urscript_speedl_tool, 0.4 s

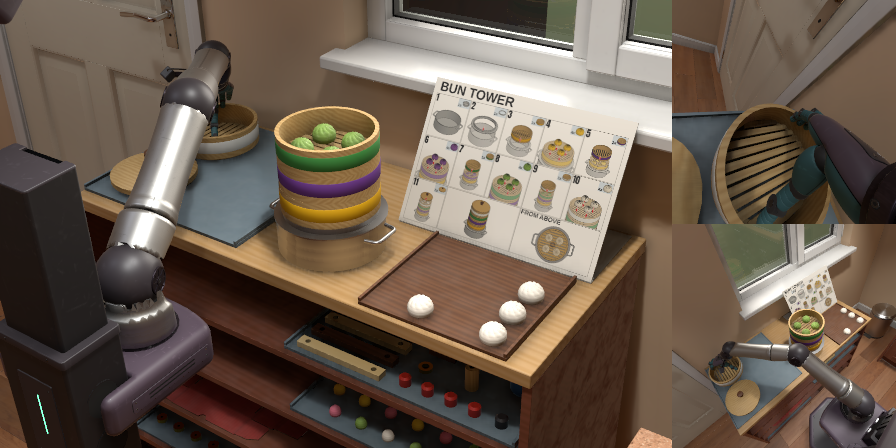R -336 984 2105, 0 100 0, -16 0 99, 96, tips 15 -31 111, 21 123 113, 4 125 112, -13 124 110, -29 120 89. Base. Camera 1045, -2 52 86, 100 5 0

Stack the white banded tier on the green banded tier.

speedl(in_tool([0.001, 0.001, 0.023, 0.00, 0.00, 0.00]), a=5)
rq_move(0)
set_thumb([0.000, 0.003, 0.003])
set_index([0.000, 0.002, 0.001])
set_middle([0.000, -0.001, 0.003])
set_ring([0.000, 0.000, 0.000])
set_little([0.000, 0.000, 0.000])
set_base([0.000, 0.000, 0.000])
